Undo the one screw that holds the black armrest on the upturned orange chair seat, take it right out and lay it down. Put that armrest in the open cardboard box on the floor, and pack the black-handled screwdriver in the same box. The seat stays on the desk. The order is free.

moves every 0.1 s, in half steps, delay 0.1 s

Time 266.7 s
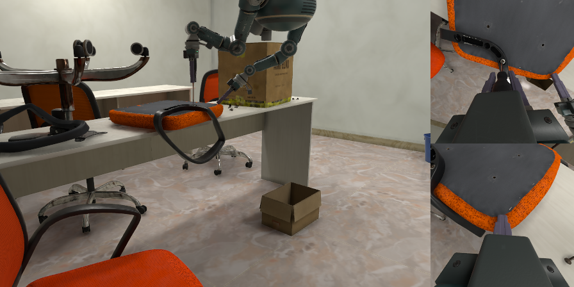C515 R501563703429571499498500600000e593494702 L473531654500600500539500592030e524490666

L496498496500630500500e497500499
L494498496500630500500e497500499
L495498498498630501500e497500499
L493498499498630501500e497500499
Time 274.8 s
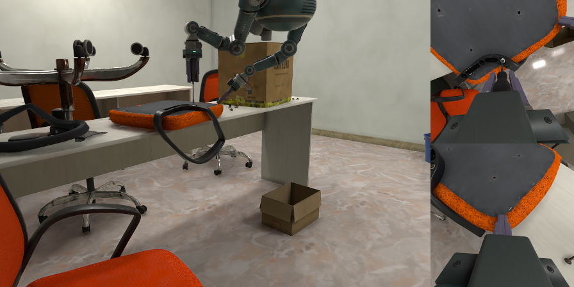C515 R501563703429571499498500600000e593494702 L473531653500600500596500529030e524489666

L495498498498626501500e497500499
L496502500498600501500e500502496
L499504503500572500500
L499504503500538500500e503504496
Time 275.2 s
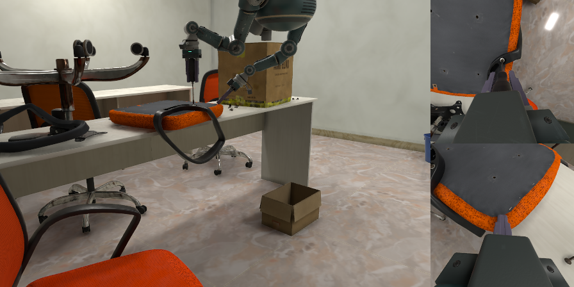C515 R501563703429571499498500600000e593494702 L472531654500600499589500454030e524490665

L497504499
L496502496
L494500492
L494500492
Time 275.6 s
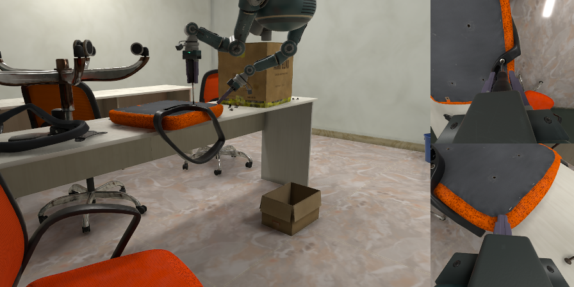C515 R501563703429571499498500600000e593495702 L472532654500600500583500445030e523490664

L495500494
L496500496
hold
hold
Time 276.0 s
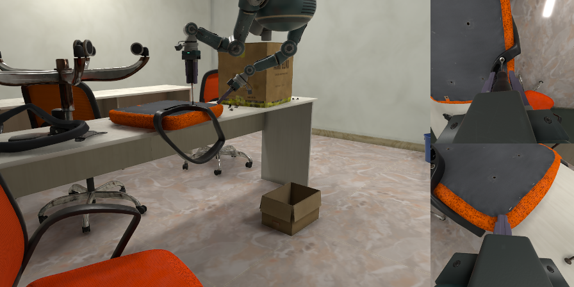C515 R501563703429571499498500600000e593495702 L472532653500600500583500445030e523490664

hold
L499494498
L500488500
L501490502e500494509
L502498504
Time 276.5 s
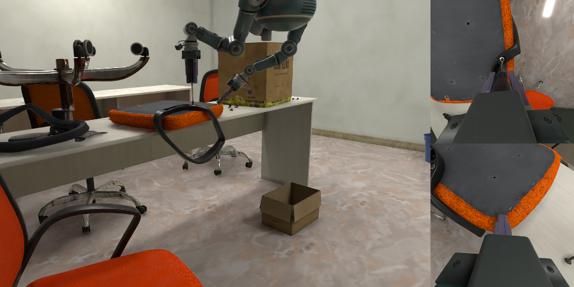C515 R501563703429571499498500600000e593495702 L472531653500600500583500445030e523490665

L499504503
L498506501
hold
L501500502
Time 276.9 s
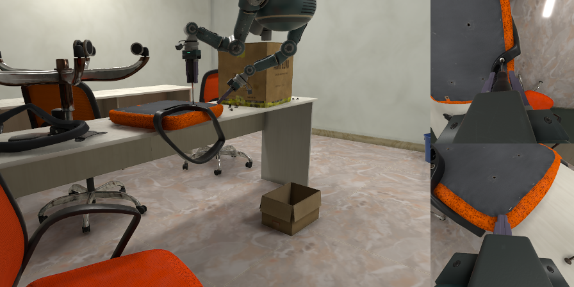C515 R501563703429571499498500600000e593494702 L472532654500600500583500445030e523490665

L501498502
L501498502
L501500502
L501500502
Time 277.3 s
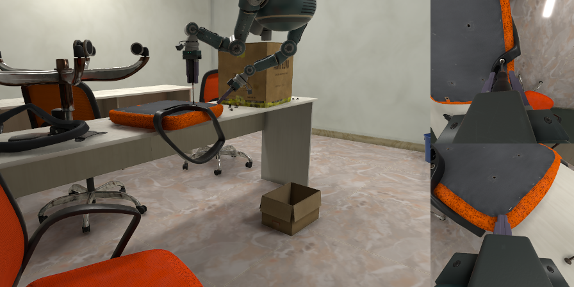C515 R501563703429571499498500600000e593494702 L473532654500600500583500445030e524490666

L499500503
hold
L498502501
hold
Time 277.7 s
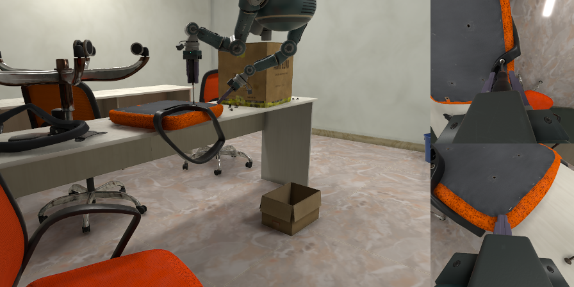C515 R501563703429571499498500600000e593494702 L473532654500600499583500445030e524490666

L500502500
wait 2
L496498497
L495494494
L495496494
L496500496
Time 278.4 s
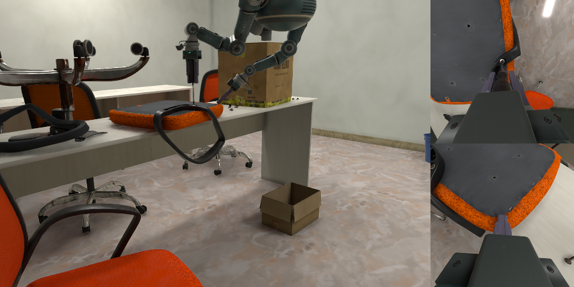C515 R501563703429571499498500600000e593494702 L472532654500600500583500445030e524490665

L496502497
L496500496
L495498494
L495498494
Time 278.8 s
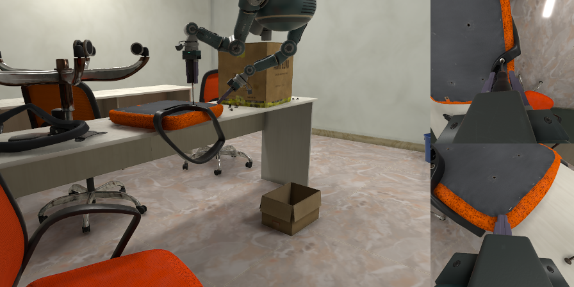C515 R501563703429571499498500600000e593494702 L472532653500600500583500445030e523490665

L495498494
L496500496
L496500496
hold
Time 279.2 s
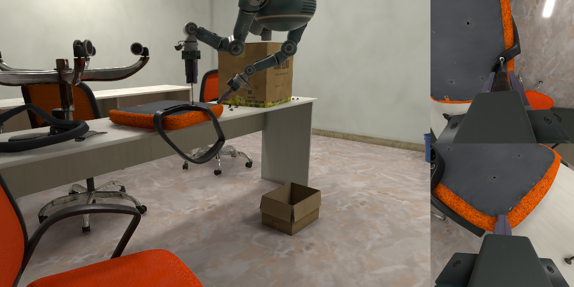C515 R501563703429571499498500600000e593494702 L471532653500600500583500445030e523490664

L498500496
L499500498
hold
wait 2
L498492501500512500500
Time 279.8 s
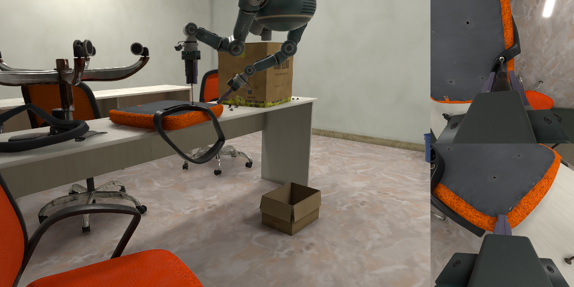C515 R501563703429571499498500600000e593494702 L471533652500600500583500445030e523490664

L499488503500522500500e498498505
L499490503500518500500e500496509
L502498504500508500500
L501504502
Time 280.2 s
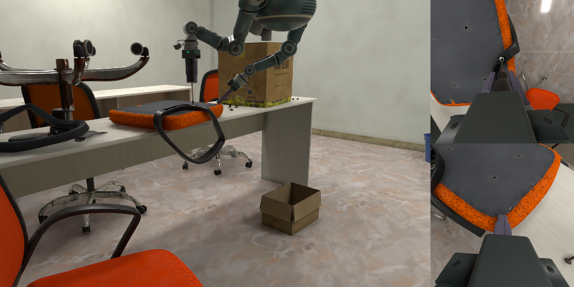C515 R501563703429571499498500600000e593494702 L472531653500600500577500437030e523489665

L501506502
hold
L499500503
L499498503
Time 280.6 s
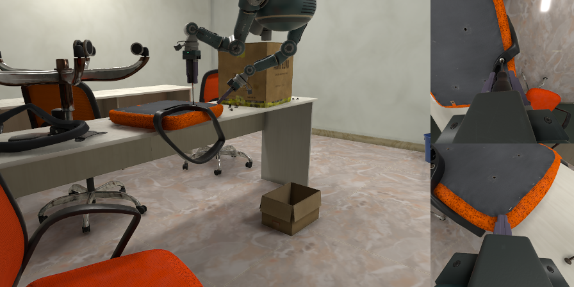C515 R501563703429571499498500600000e593494702 L472532654500600500577500436030e524490665

L502498504
L502500504
L502500504
hold
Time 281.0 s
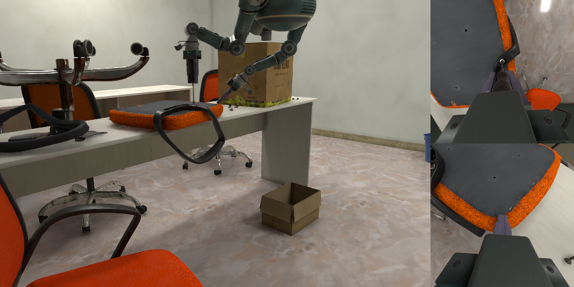C515 R501563703429571499498500600000e593494702 L473532655500600500577500436030e524490666

hold
L497500499
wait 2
L497500495500478500500
L496498491500458500500
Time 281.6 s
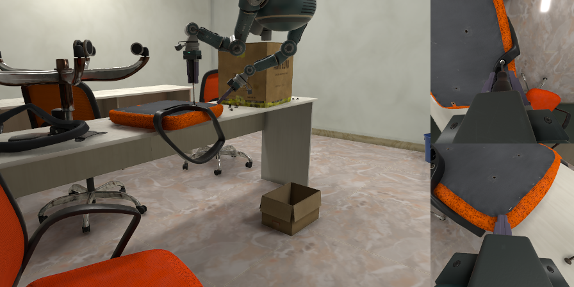C515 R501563703429571499498500600000e593494702 L473532655500600500580500440030e524489666

L495498489498462501500
L494498492
L495498494
L494498492
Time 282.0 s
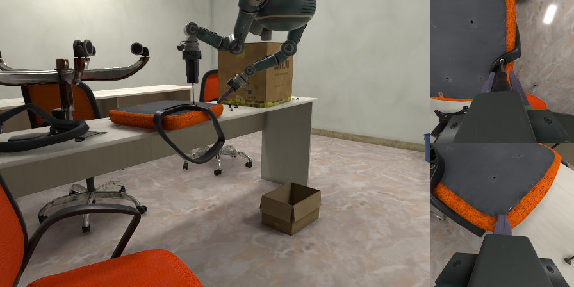C515 R501563703429571499498500600000e593494702 L472532653500600500589500454030e523489667

L495500494
hold
L496500496
L496500497
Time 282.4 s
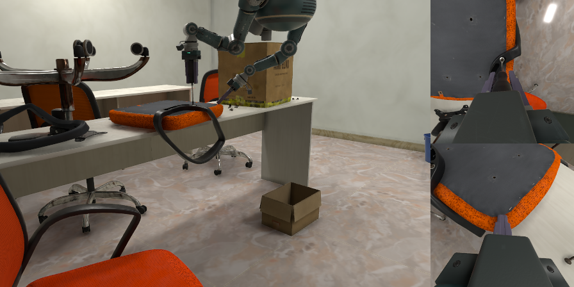C515 R501563703429571499498500600000e593494702 L472532653500600499589500454030e523489667

hold
hold
L500494500500512500500
L501490502502522499500
L502494504503520501500
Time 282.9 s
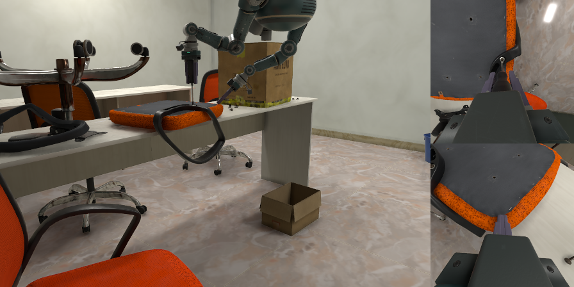C515 R501563703429571499498500600000e593494702 L472532653500600499586500449030e523489666

L502500504
L502504504
L499504503
hold
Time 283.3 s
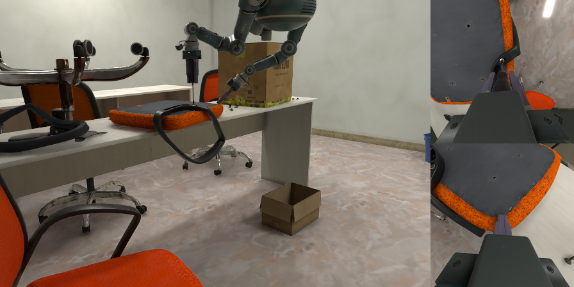C515 R501563703429571499498500600000e593494702 L472532654500600501583501444030e524489666

L501502502
L502502504
L502502504500500500500
L502500504
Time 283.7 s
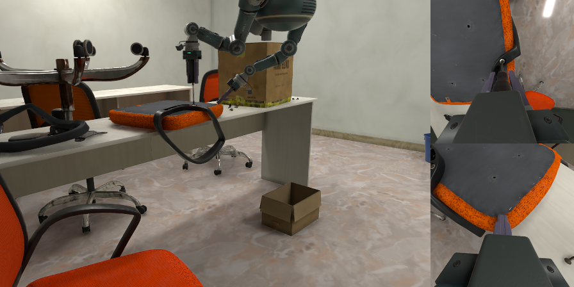C515 R501563703429571499498500600000e593494702 L473533654499600500583501444030e525489666

L503498505
L502500504
hold
L502502504
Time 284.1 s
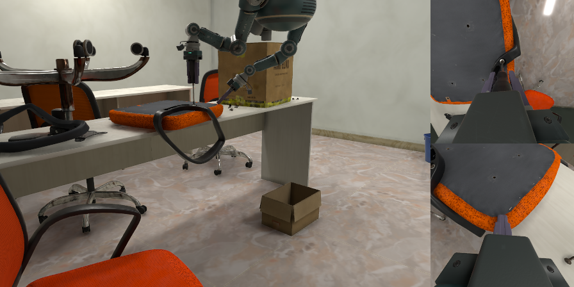C515 R501563703429571499498500600000e593494702 L473533654499600499583501444030e525489667

hold
hold
hold
L497500499503486496500
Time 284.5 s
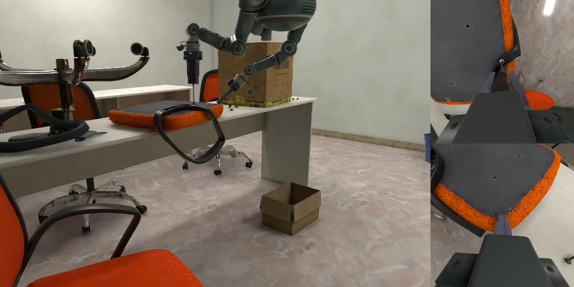C515 R501563703429571499498500600000e593494702 L473533654498600499583501444030e526490667

L496500496504468498500
L497500495504430498500e491482527
L500500496502396499500
L501500497500378500500e498482528
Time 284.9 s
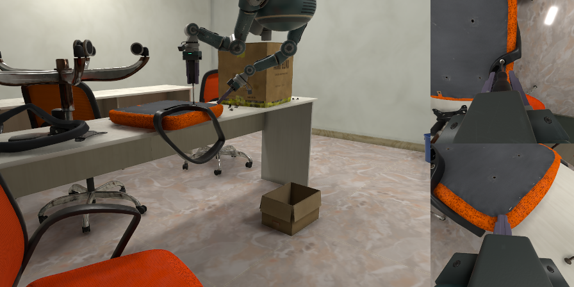C515 R501563703429571499498500600000e593494702 L473533654500600500596500474030e524486671

L502500499500376500500e503498505
L502500499500374500500e504506494
L500500500500372500500e503508492
L500500500500372500500e502504495
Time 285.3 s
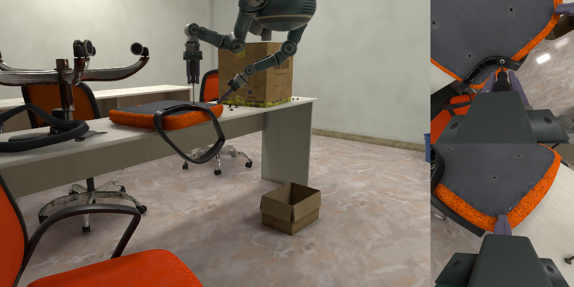C515 R501563703429571499498500600000e593495702 L473533654499600500584500555030e525487671

L500500500500372500500e500502496
L498500501500372500500e501502497
L498500501500372500500e501502497
L498500501500372500500e501502497
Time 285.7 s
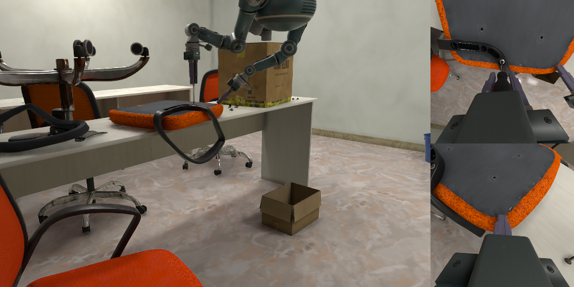C515 R501563703429571499498500600000e593495702 L474533655500600500512500599030e525487671

L498500501500374500500e500500500
L496500500500372500500e499498503
L496500500500372500500e498498501
L496500500500372500500e499498503
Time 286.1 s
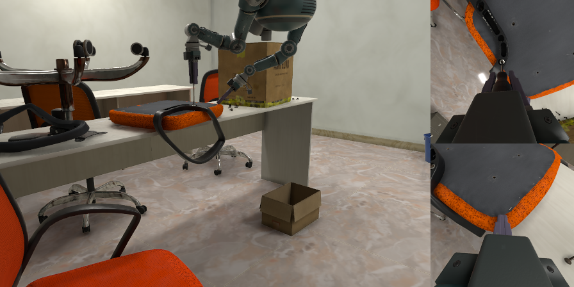C515 R501563703429571499498500600000e593494702 L473533655500600500432500573030e524487671

L496500500500372500500e498498505
L497500499501374502500e499496507
L496500497500374500500e500496504
L496500497500374500500e498494505
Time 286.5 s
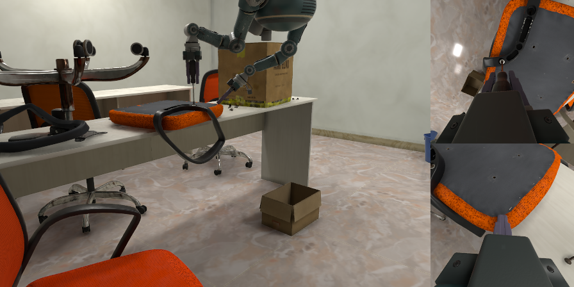C515 R501563703429571499498500600000e593494702 L473533655500600500400500495030e524486672

L495500498500372500500e496496506
L496500497498372501500e498498505
L496498497500384500500e498496505
L496492497500448500500
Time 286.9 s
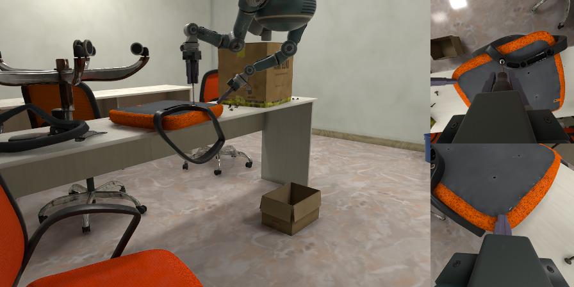C515 R501563703429571499498500600000e593495702 L472533655500600500439500421030e523485673

L497488499500522500500
L497488499498582501500
L500494500500614500500
L502498499500628500500
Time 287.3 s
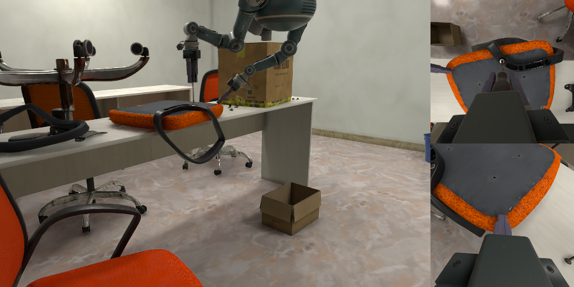C515 R501563703429571499498500600000e593494702 L472531655500600500425500434030e524488669

L502498499500630500500e503516474
L502498499500628500500e503506492
L500498500500628500500e501500502
L499498498500628500500e501498502
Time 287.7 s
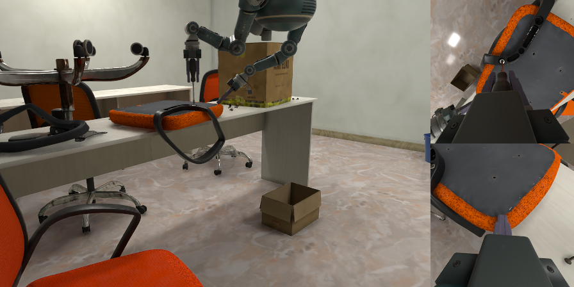C515 R501563703429571499498500600000e593495702 L473531655500600500401500517030e524490666

L501500497500628500500e501498502
L501500497500630500500e501500502
L500500496498630501500e501500502
L497498495498630501500e500500500
